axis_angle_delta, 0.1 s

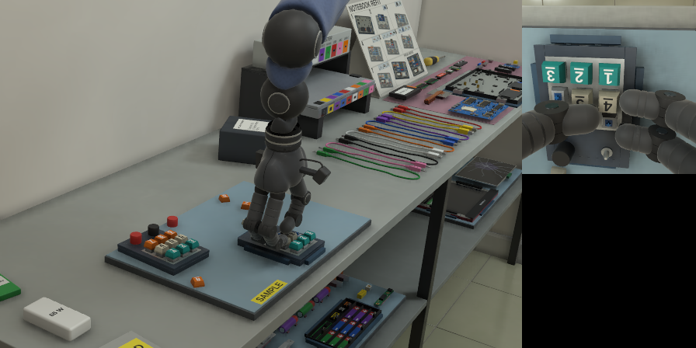R 594 128 48, 0 -11 -99, 6 99 -11, 13, tips 0 -19 159, 15 18 161, -15 16 160. Base. Camera 38 1236 654, 44 -82 -37, -86 -50 7

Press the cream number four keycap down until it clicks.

position: -0.1 0.3 0.6; rotation: 0.99 -0.13 0.00 0.9; gripper: 1.3; thumb: 0.0 0.0 0.0; index: 0.0 0.0 0.0; middle: 0.0 0.0 0.0
base: 0.0 0.0 0.0
